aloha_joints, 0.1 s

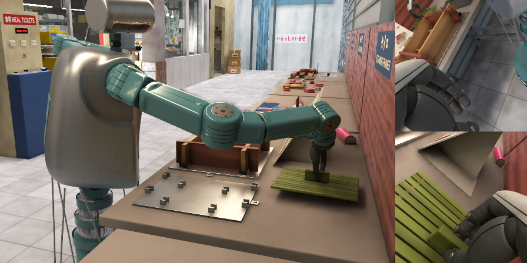R joints 71 54 -49 59 95 -68 -50, 609 -425 52, 0 0 -100, 72 69 0, 7, tips 16 34 123, 21 55 125, 4 56 125. L joints 70 125 -72 115 138 -72 -90, 250 480 145, -1 5 -100, -33 94 5, 22, tips 15 -28 124, 21 -65 125, 4 -65 126. Torso joints 231. Base. Camera -118 -1297 456, 35 90 -25, 93 -36 0
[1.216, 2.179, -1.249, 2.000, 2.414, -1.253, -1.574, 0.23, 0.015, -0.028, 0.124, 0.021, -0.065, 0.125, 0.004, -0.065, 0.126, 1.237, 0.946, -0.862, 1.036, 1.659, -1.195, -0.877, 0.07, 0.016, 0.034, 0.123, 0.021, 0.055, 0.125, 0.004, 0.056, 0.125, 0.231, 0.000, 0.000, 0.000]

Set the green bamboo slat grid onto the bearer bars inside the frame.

[1.216, 2.178, -1.249, 1.999, 2.415, -1.253, -1.574, 0.23, 0.015, -0.028, 0.124, 0.021, -0.065, 0.125, 0.004, -0.065, 0.126, 1.268, 1.050, -0.876, 1.185, 1.742, -1.287, -0.896, 0.00, 0.018, 0.053, 0.116, 0.020, 0.041, 0.119, 0.004, 0.051, 0.122, 0.231, 0.000, 0.000, -0.001]
